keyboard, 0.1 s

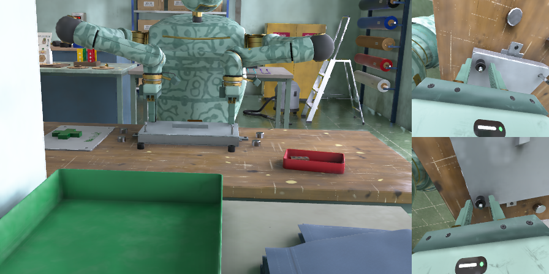R -180 325 1614, 0 100 1, -5 1 -100, 37. L 96 325 1602, 0 100 -1, -4 -1 -100, 38. Base. Camera 377, 1 24 97, 100 -2 0

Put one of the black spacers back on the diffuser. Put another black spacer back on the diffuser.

R> r1 L> r1
